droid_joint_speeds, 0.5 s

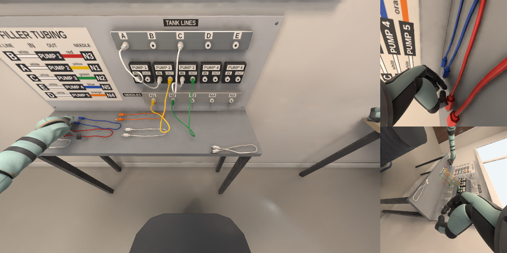R joints -5 75 55 113 151 -115 -24, 337 -445 1152, 45 -11 -88, 26 97 1, 0, tips 15 30 91, 16 48 92, 5 36 62. L joints 29 65 -25 70 30 -50 38, 556 631 868, 8 61 -79, -98 -10 -18, 0, tips 8 -32 89, 16 -43 92, 5 -36 62. Torso joints 250. Base. Head 0 43. Camera 132 -3 1373, 65 0 -76, 0 -100 0

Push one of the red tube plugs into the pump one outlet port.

[0.00, -0.01, 0.01, 0.00, 0.00, -0.01, 0.00, 0.99, 0.000, 0.000, 0.000, 0.000, 0.000, 0.000, 0.000, 0.000, 0.000, 0.00, 0.03, 0.01, 0.04, 0.05, -0.05, -0.01, 1.00, 0.003, -0.018, -0.011, 0.003, 0.018, -0.013, 0.000, -0.001, -0.006, 0.000, 0.000, 0.000, 0.000, 0.00, 0.00]
